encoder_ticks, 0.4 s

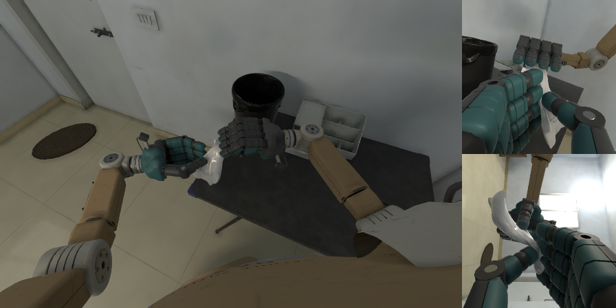R joints 3 26 86 116 -77 -91, 468 -157 987, 25 97 0, 1 0 100, 0, tips 0 -14 179, 43 6 185, 14 6 185, -14 6 185, -43 6 185. L joints 30 2 48 93 -97 0, 477 -61 944, -24 -97 2, -94 24 23, 0, tips 0 18 180, 43 -4 184, 14 -4 184, -14 -4 184, -43 -4 184. Torso joints 599. Camera 88 -28 1488, 55 -20 -81, -35 -94 0
2086,2339,3021,3365,1176,1012,0,0,-14,179,43,6,185,14,6,185,-14,6,185,-43,6,185,2388,2066,2600,3105,944,2047,0,0,18,180,43,-4,184,14,-4,184,-14,-4,184,-43,-4,184,599

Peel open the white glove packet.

2086,2345,3020,3371,1175,1013,1,0,11,166,43,-8,178,14,-8,178,-14,-8,178,-43,-8,178,2395,2075,2584,3105,934,2037,0,0,-9,166,43,7,179,14,7,179,-14,7,179,-43,7,179,599
